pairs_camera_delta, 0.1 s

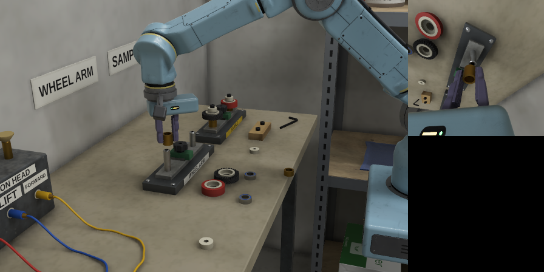R -90 2 1043, 2 93 36, -96 12 -26, 21. Camera 1337, -3 -93 -36

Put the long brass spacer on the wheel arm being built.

position x=-4 y=+4 z=-1 rotation rx=-0.1 ry=-0.8 rz=-0.4 grip=-21
